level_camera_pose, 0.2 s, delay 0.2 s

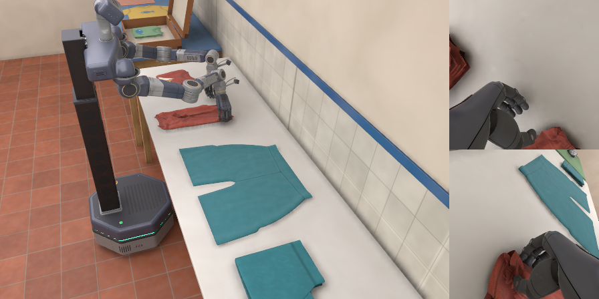R 25 1210 1843, -3 100 8, 33 8 -94, 28, tips 15 27 124, 21 68 125, 4 70 125, -12 67 122, -28 70 110. L -34 1178 2030, 19 81 -56, 26 -59 -77, 35, tips 15 -21 124, 21 -72 125, 4 -72 125, -13 -72 122, -28 -74 109. Base. Camera 1226, 1 62 79, 100 -1 0
R506802711497600508533508406028t500500500i500500500m500500500r500500500l500500500 L491795758519581444526441423035t500500500i500500500m500500500r500500500l500500500 B500500500

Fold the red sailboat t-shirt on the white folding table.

R506803711497600508533508406005t501515497i499492499m500495499r500497500l500497500 L492795758519581445526441423036i500501500m500501500
